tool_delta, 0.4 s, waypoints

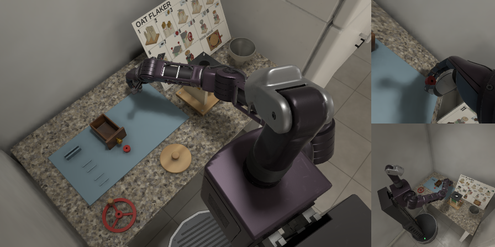R -187 925 687, 0 100 0, -72 0 70, 19, tips 13 23 104, 20 53 105, 5 55 105, -8 35 47, -18 35 43. Base. Camera 1001, 0 87 50, 100 0 0

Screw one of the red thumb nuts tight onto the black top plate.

R492455484500500476485t501512497i499494498m500495499r499501499l500500500 B500500500
